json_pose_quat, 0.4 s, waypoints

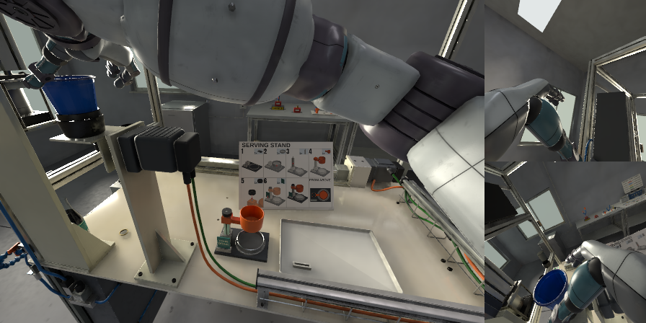R 591 394 565, 21 81 -55, 97 -26 -1, 119, tips 22 -13 152, 30 129 154, 5 130 154. L 294 620 768, 93 27 -26, 0 -69 -73, 119, tips 21 14 152, 30 -130 154, 6 -130 154. Base. Head 10 27. Camera 231 16 598, 88 15 -45, 17 -98 0
{"right": {"position": [0.591, 0.394, 0.565], "rotation": [0.291, -0.701, -0.534, -0.374], "gripper": 0.119, "thumb": [0.022, -0.013, 0.152], "index": [0.030, 0.129, 0.154], "middle": [0.005, 0.130, 0.154]}, "left": {"position": [0.294, 0.620, 0.768], "rotation": [0.328, -0.760, 0.224, -0.515], "gripper": 0.119, "thumb": [0.021, 0.014, 0.152], "index": [0.030, -0.130, 0.154], "middle": [0.006, -0.130, 0.154]}, "base": [0.000, 0.000, 0.000], "head": [0.174, 0.472]}

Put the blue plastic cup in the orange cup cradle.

{"right": {"position": [0.602, 0.433, 0.539], "rotation": [0.292, -0.702, -0.529, -0.377], "thumb": [0.022, -0.013, 0.153], "middle": [0.005, 0.130, 0.155]}, "left": {"position": [0.294, 0.620, 0.769], "rotation": [0.328, -0.759, 0.224, -0.515], "thumb": [0.021, 0.013, 0.152]}}
